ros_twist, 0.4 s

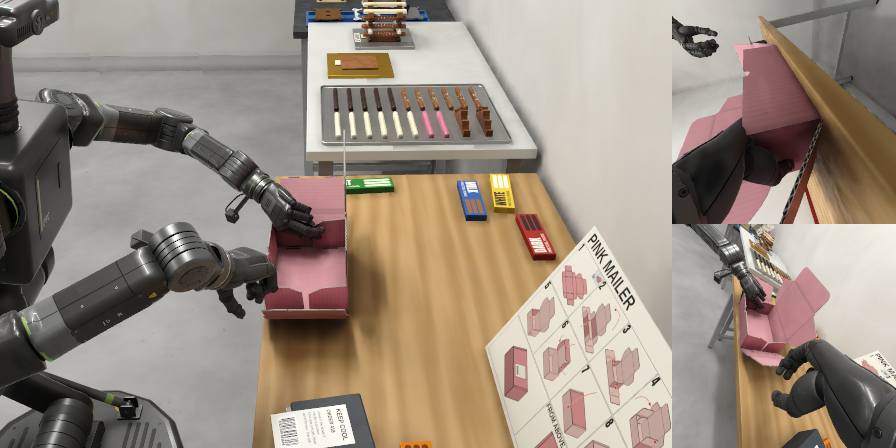R 493 -297 182, 10 14 -98, 55 82 17, 23, tips 15 28 124, 24 65 125, 7 66 125, -10 40 66, -21 40 59. L 603 110 49, 90 0 -44, -3 100 -7, 0, tips 16 -39 124, 24 -49 125, 6 -52 125, -10 -43 56, -22 -42 51. Base. Camera 609 -1194 896, 2 84 -54, 100 -3 0

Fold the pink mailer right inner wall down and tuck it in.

right_twist: {linear: {x: 0.000, y: 0.000, z: 0.000}, angular: {x: 0.00, y: 0.00, z: 0.00}}
right_gripper: {position: 0.096}
right_thumb: {thumb_x: 0.002, thumb_y: -0.093, thumb_z: -0.004}
right_index: {index_x: -0.007, index_y: 0.093, index_z: -0.005}
right_middle: {middle_x: -0.006, middle_y: 0.087, middle_z: 0.003}
right_ring: {ring_x: -0.011, ring_y: 0.130, ring_z: 0.140}
right_little: {little_x: -0.014, little_y: 0.096, little_z: 0.119}
left_twist: {linear: {x: 0.000, y: 0.000, z: 0.000}, angular: {x: 0.00, y: 0.00, z: 0.00}}
left_gripper: {position: 0.000}
left_thumb: {thumb_x: -0.003, thumb_y: 0.000, thumb_z: 0.002}
left_index: {index_x: 0.000, index_y: 0.000, index_z: 0.000}
left_middle: {middle_x: 0.000, middle_y: 0.000, middle_z: 0.000}
left_ring: {ring_x: 0.000, ring_y: 0.000, ring_z: 0.000}
left_little: {little_x: 0.000, little_y: 0.000, little_z: 0.000}
cmd_vel: {linear: {x: 0.000, y: 0.000}, angular: {z: 0.000}}
